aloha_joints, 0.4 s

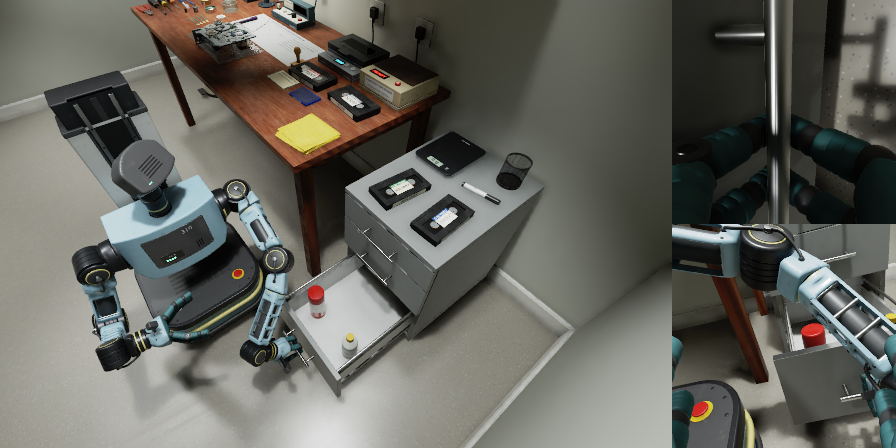R joints 0 18 5 135 97 -88 58, 340 -65 460, 2 98 -19, 98 -6 -21, 112, tips 19 -66 131, 19 66 131, -19 66 131, -19 -66 131. L joints 71 5 -112 60 -116 93 -27, 498 157 149, 5 61 -79, 0 -79 -62, 0, tips 19 1 127, 19 -6 131, -19 -7 131, -19 1 127. Torso joints 83. Camera 942 22 1415, -51 38 -77, 60 80 -1
[1.247, 0.090, -1.950, 1.039, -2.028, 1.629, -0.465, 0.00, 0.019, 0.001, 0.127, 0.019, -0.006, 0.131, -0.019, -0.007, 0.131, -0.019, 0.001, 0.127, 0.002, 0.306, 0.085, 2.355, 1.697, -1.533, 1.006, 1.00, 0.019, -0.066, 0.131, 0.019, 0.066, 0.131, -0.019, 0.066, 0.131, -0.019, -0.066, 0.131, 0.083]

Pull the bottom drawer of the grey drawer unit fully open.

[1.196, -0.202, -1.901, 0.717, -1.996, 1.618, -0.520, 0.00, 0.019, -0.026, 0.106, 0.019, 0.037, 0.086, -0.019, 0.037, 0.086, -0.019, -0.036, 0.089, 0.000, 0.305, 0.086, 2.356, 1.697, -1.532, 1.003, 1.00, 0.019, -0.066, 0.131, 0.019, 0.066, 0.131, -0.019, 0.066, 0.131, -0.019, -0.066, 0.131, 0.084]
